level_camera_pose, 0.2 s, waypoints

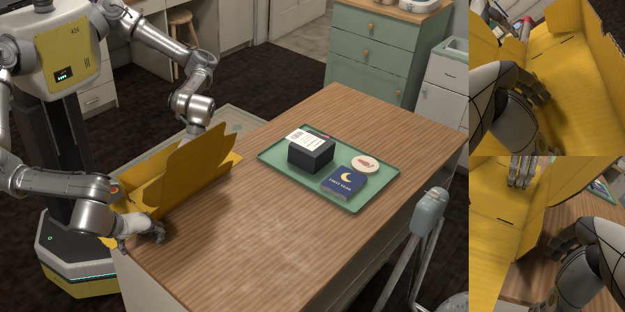R -270 953 838, -5 99 13, 82 -4 57, 73, tips 11 6 134, 25 96 135, 7 96 135, -12 96 131. L -169 964 1123, 0 100 -2, 43 1 90, 74, tips 11 -5 133, 24 -95 135, 6 -95 135, -12 -96 131. Base. Camera 1822, -1 62 79, 100 1 0
R433738460495599513582496557073t500500500i500500500m500500500r500500500 L458741531500600498543501590074t500500500i500500500m500500500r500500500 B500500500

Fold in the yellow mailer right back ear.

R425739465495599513582497557073m500501500 L458745531499600498544502590072t500498500i500501500m500500501r500499500
